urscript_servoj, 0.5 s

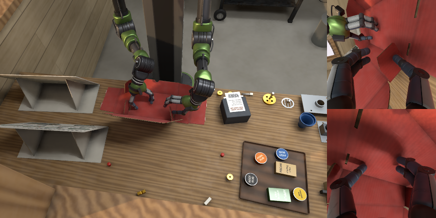R joints -27 2 103 -37 -87 -93, 514 -65 22, 21 17 -96, -53 85 4, 66, tips 0 -42 146, 12 41 146, -12 40 146. L joints 1 17 88 16 -101 -98, 565 85 79, -7 -81 -58, 19 56 -81, 50, tips 0 34 146, 12 -33 146, -12 -33 147. Torso joints 677. Base. Camera 1144 141 1057, -50 -8 -86, -8 100 -4
servoj([-0.4667, 0.0362, 1.7970, -0.6375, -1.5127, -1.6240]) # right
rq_move(122) # right
set_thumb([0.000, -0.042, 0.146]) # right
set_index([0.012, 0.041, 0.146]) # right
set_middle([-0.012, 0.040, 0.146]) # right
servoj([0.0121, 0.3025, 1.5287, 0.2748, -1.7589, -1.7043]) # left
rq_move(154) # left
set_thumb([0.000, 0.034, 0.146]) # left
set_index([0.012, -0.033, 0.146]) # left
set_middle([-0.012, -0.033, 0.147]) # left
set_torso([0.677])
set_base([0.000, 0.000, 0.0000])

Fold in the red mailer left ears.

servoj([-0.4641, 0.0330, 1.7637, -0.6345, -1.4844, -1.6072]) # right
rq_move(124) # right
set_index([0.012, 0.037, 0.148]) # right
set_middle([-0.012, 0.041, 0.146]) # right
servoj([-0.0260, 0.2362, 1.5415, 0.3603, -1.5554, -1.5837]) # left
rq_move(155) # left
set_thumb([0.000, 0.033, 0.145]) # left
set_torso([0.676])
set_base([0.000, 0.000, 0.0004])
